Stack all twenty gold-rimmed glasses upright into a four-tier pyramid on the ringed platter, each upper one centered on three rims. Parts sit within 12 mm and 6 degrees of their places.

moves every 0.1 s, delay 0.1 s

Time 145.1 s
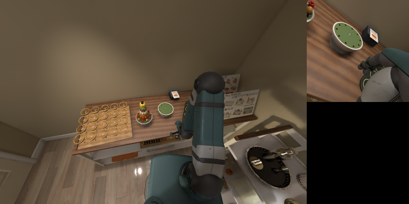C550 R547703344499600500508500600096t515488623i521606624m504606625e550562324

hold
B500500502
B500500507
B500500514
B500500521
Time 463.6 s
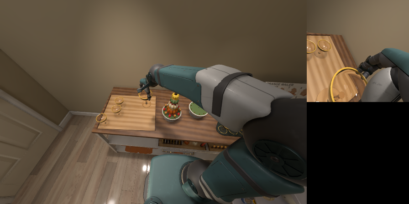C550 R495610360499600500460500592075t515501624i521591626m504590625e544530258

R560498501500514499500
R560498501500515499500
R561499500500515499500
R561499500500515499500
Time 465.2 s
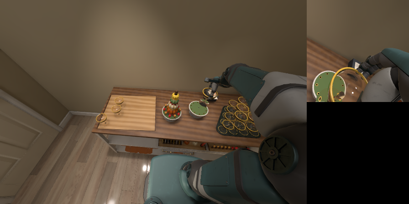C550 R590607360500600500544500590075t515501624i521591626m504590625e544530257

R562499498500512499500
R561498498500512499500
R561498498500511500500
R561499498500510499500
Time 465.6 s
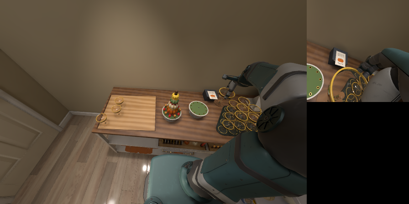C550 R614606360499600500559500581075t515501624i521591626m504590625e552530266

R561499497500510499500
R560499497500509499500
R560499498500509499500
R560502498500508499500
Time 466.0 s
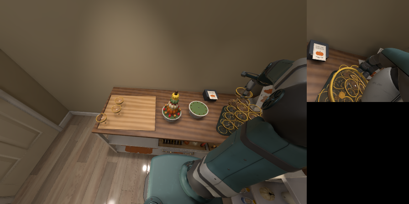C550 R639605359499600500570501572075t515501624i521591626m504590625e563534276

R559507498500508499500
R556516498501507499500
R551526498501506499500
R540538498500504499500
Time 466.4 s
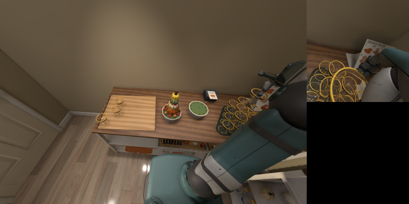C550 R662610359500600500577500563075t515501624i521591626m504590625e577541284

R529545499500503499500
R517541499
R507531499t500518500i500489500m500494500
R502516499
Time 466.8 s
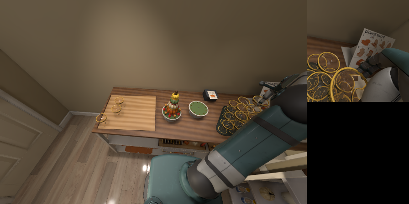C550 R673627359500600500580500560075t515501624i521591626m504590625e585546288

hold
R500500500
hold
hold
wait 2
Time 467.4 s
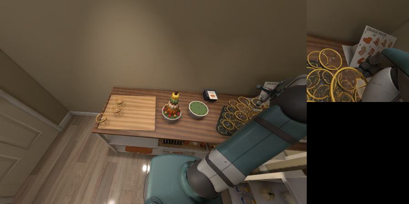C550 R673629359500600500580500561075t515501624i521592625m504591625e586547288

R500500499
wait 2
R500499500
hold
R500502500
R500508500
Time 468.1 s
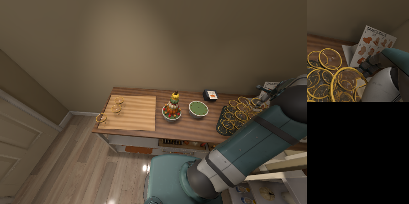C550 R673630359500600500580500560075t515501624i521592625m504591625e586547288

R501513500
R501514500
R500510500
R500504500
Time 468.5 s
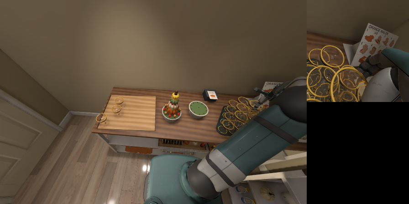C550 R673635359500600500580500560075t515501624i521592625m504591625e587548289

hold
Rt502518501
hold
Rt501509501i500494501m500497500
Rt499500500i500501500m500501500
Rt500498500i500502500m500502500
Rt500496500i500504500m500504500
Rt500491500i500510500m500512500
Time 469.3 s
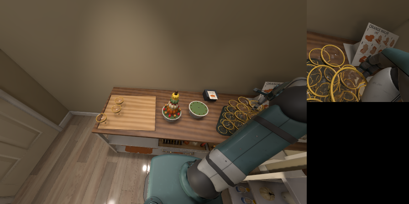C550 R673635359500600500580500560080t515499624i521594625m504592625e587548289

Rt500490499i500507500
Rt500495499i500505500
Ri500502500
hold
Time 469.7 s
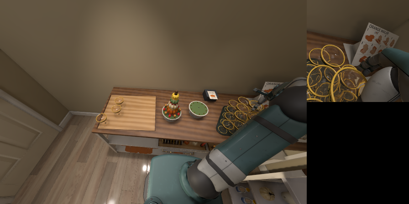C550 R673635359500600500580500560096t515490624i522602625m504603625e587548289

hold
R497487500
R491474499
R477468497500498500500
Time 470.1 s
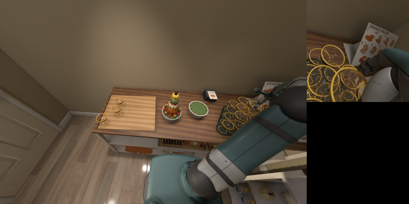C550 R672632359500600500580500561096t515490624i521602626m504604625e585546288

R462471495500497500500
R452481494500495500500
R447492494499494501500
R445501494499494501500
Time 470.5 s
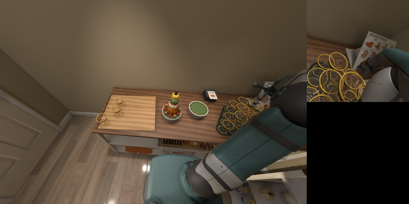C550 R653621356501600500575499566096t515490624i521602626m504604625e571537280

R444506494500494501500
R444508494500493500500
R444508494500493501500
R444509495500492501500
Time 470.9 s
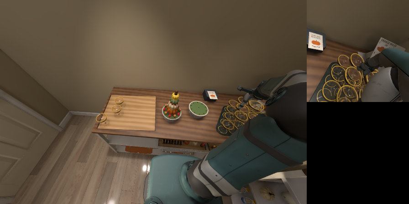C550 R632624353501600500569499572096t515490624i521602626m504604625e558532271

R444508495499491501500
R444508495499491501500
R444508496500490501500
R443508498500489501500
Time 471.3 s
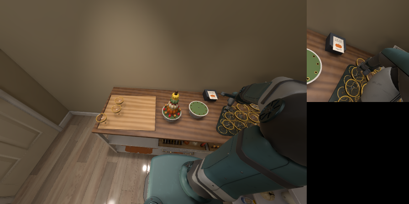C550 R609627349501600500559500580096t515490624i521602626m504604625e548530262

R443508499500488501500
R443508500500487501500
R442508500500486501500
R442508501500485501500
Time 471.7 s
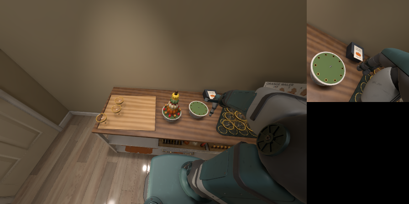C550 R586631348501600500544500590096t515490624i521602626m504604625e543530253

R441508502500484501500
R441508503500484501500
R441508504500483501500
R441508505500483501500
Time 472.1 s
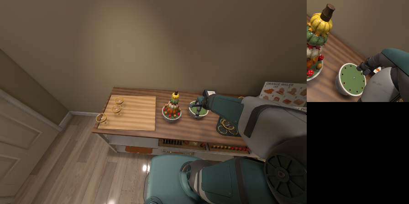C550 R562634348501600500522500598096t515490624i521602626m504604625e543530249

R440509506500483501500
R440508507500482501500
R440508507500483501500
R440508508500483501500
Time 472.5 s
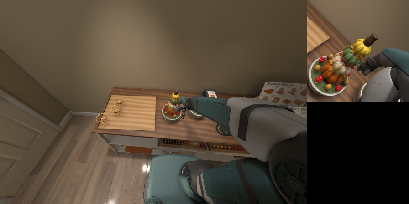C550 R539638350501600500496500600096t515490624i521602626m504604625e545530253

R440508509500484501500
R440508509500485501500
R440508510500485501500
R441508511500486501500
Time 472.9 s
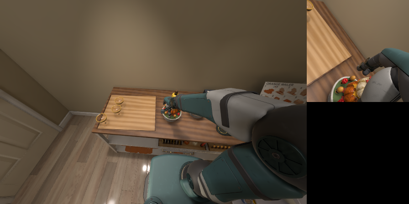C550 R515641353501600500473500596096t515490624i521602626m504604625e543530265

R441508512500487501500
R441508513500488501500
R442509513500489501500
R443509515500490501500
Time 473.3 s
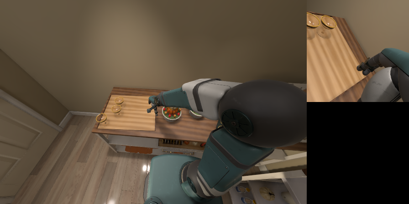C550 R492645358501600500455501590096t515490624i521602626m504604625e534533278

R443508516500491501500
R444508517500492501500
R445508518501493501500
R446509519501493501500
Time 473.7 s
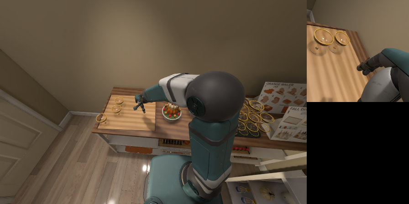C550 R469648365501600499444501583096t515490624i521602626m504604625e523539289

R446509520500494501500
R446509521500494501500
R446509521501495501500
R447510520501495501500
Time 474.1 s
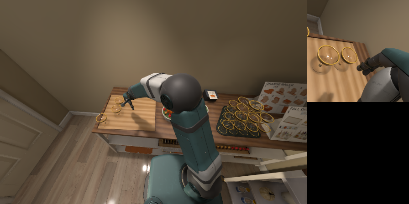C550 R446652374501600499437501578096t515490624i521602626m504604625e510549299

R448513520501495501500
R451520520500496501500
R454527518500497501500
R462536515501497501500
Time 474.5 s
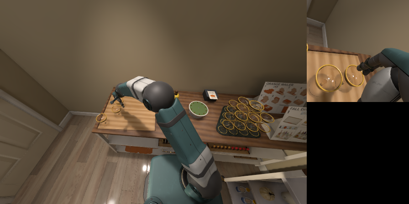C550 R425658382501600499432501574096t515490624i521602626m504604625e498565308

R471542511
R482539507501499501500
R492530504
R498516501
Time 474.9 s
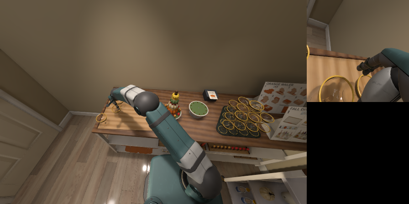C550 R414674386500600500430500572096t515490624i521602626m504604625e491579313

R500505500500500500500
hold
hold
hold
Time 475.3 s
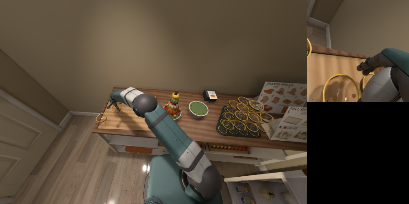C550 R414677386500600500430500572096t515490624i521602626m504604625e490580313

hold
hold
R501500501
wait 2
R500500500
hold
R500505500
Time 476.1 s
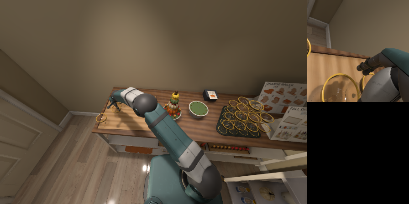C550 R414677386500600500430500572096t515490624i521602626m504604625e490580313

R500514500
R500519500
R500519500
R500514500
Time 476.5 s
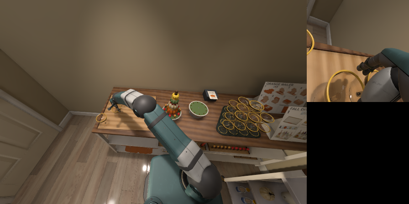C550 R414684386500600500430500572096t515490624i521602626m504604625e489585314

R500507500
hold
hold
Rt501508501i500498500m500495500
hold
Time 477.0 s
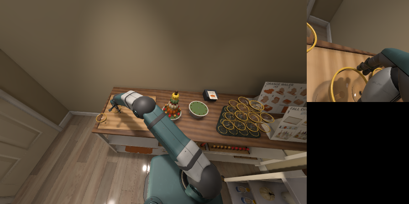C550 R414686386500600500430500572095t515492624i521601626m504603625e489586315

Ri500498500m500495500
Rt500504500i500502499m500495500
Rt500504500i500507498m500495500
Ri500508498m500495500
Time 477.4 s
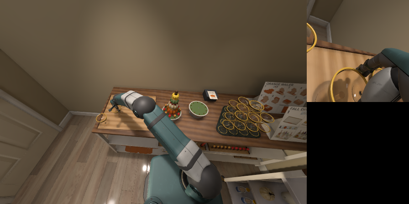C550 R414686386500600500430500572082t515499625i521596627m504596625e489586315

Rt500499500m500495500
Rm500495500
Rt500501500m499500500
Rt500509501i500496501m500499500
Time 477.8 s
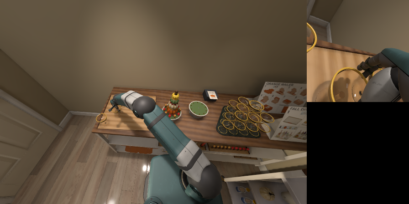C550 R414686386500600500430500572084t515498624i521603625m504592625e489586315

Rt500517501i500491503m500497500
Rt500520500i499488503m501493500
Rt500516500
Rm500490499
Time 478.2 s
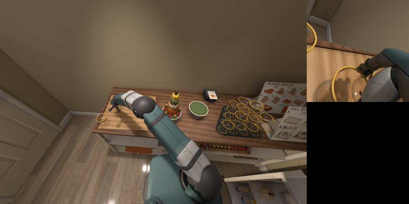C550 R414686386500600500430500572076t516504625i521597627m504594625e489586315

hold
Ri500494501
Rt500516500m501491500
R501498500
R502486500
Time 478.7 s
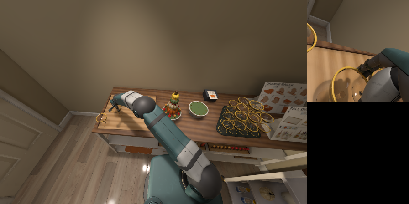C550 R414685386500600500430500572076t516503625i521596627m504593625e489585315

R503472501
R509458503500501500500
R516451506500502500500
R525451509500504500500
